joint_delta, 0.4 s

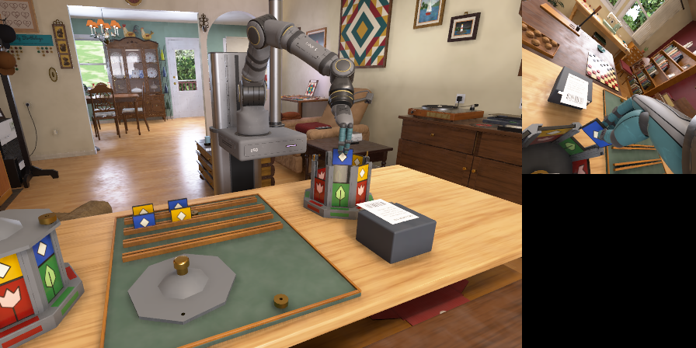R joints 15 35 35 93 -68 50 89, 585 42 187, 1 -2 -100, 82 -57 2, 0, tips 12 33 104, 17 46 106, 3 46 105. Torso joints 582. Base. Camera 1210 -458 381, -87 37 -32, 40 92 -2

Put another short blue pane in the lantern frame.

R494508492506489492515500t502512495i499492497m500497499 B500500500
